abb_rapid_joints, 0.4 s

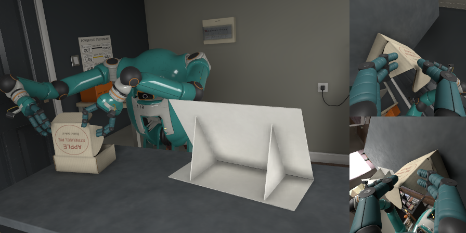R joints 78 44 -24 50 95 -93 137, 639 -195 176, 10 70 -71, -45 -61 -65, 40, tips 0 -29 146, 12 28 146, -12 29 147. L joints 81 28 -28 62 -98 81 -19, 631 -3 177, 14 -68 -72, 49 -58 65, 40, tips 0 29 145, 12 -28 146, -12 -28 146. Torso joints 467. Base. Camera 1510 636 471, -91 -33 -26, -32 94 -9
T_ROB_R: MoveAbsJ [78.5,44.1,-23.8,49.6,95.2,-92.8,136.6], vmax, fine, tool0;
T_ROB_R: g_MoveTo 40.2;
T_ROB_R: Set_thumb [0.0,-29.1,145.6];
T_ROB_R: Set_index [11.5,27.9,146.1];
T_ROB_R: Set_middle [-11.5,28.6,146.7];
T_ROB_L: MoveAbsJ [81.0,28.1,-27.6,62.1,-98.1,81.3,-18.8], vmax, fine, tool0;
T_ROB_L: g_MoveTo 40.4;
T_ROB_L: Set_thumb [0.0,29.2,145.2];
T_ROB_L: Set_index [11.5,-28.2,146.3];
T_ROB_L: Set_middle [-11.5,-28.5,146.3];
Set_torso [467.3];
Set_base [0.0,0.0,0.0];

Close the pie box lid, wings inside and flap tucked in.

T_ROB_R: MoveAbsJ [69.3,46.6,-21.2,66.1,94.9,-86.6,140.1], vmax, fine, tool0;
T_ROB_R: g_MoveTo 33.3;
T_ROB_R: Set_thumb [0.0,-23.5,144.1];
T_ROB_R: Set_index [11.5,25.0,145.7];
T_ROB_R: Set_middle [-11.5,24.5,145.6];
T_ROB_L: MoveAbsJ [75.2,28.2,-27.6,73.9,-103.2,77.8,-15.6], vmax, fine, tool0;
T_ROB_L: g_MoveTo 27.3;
T_ROB_L: Set_thumb [0.0,22.7,144.0];
T_ROB_L: Set_index [11.5,-23.2,145.7];
T_ROB_L: Set_middle [-11.5,-22.5,145.3];
Set_base [0.1,0.2,0.0];
